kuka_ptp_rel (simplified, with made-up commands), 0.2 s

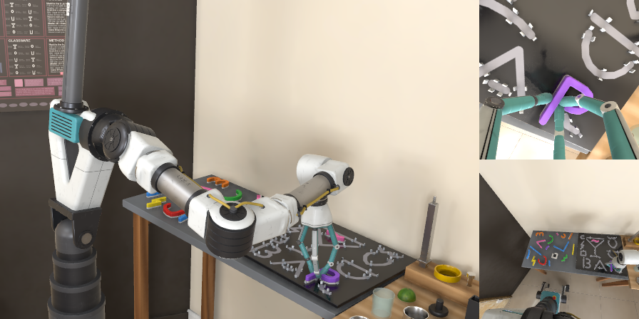R joints -17 75 30 102 -110 96 -86, 414 -558 32, 6 -11 -99, -2 -99 11, 8, tips 0 -18 199, 5 3 199, -5 3 199. Torso joints 267. Base. Camera -766 -1399 833, 67 66 -32, 71 -70 5

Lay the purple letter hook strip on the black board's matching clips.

PTP_REL {A1 0.07, A2 0.12, A3 0.10, A4 0.11, A5 0.13, A6 0.19, A7 0.12}
GRIP(9.6)
SET_thumb({thumb_x 0.0, thumb_y -1.6, thumb_z 0.2})
SET_index({index_x 1.1, index_y 0.7, index_z -0.4})
SET_middle({middle_x -1.8, middle_y 1.6, middle_z 0.0})
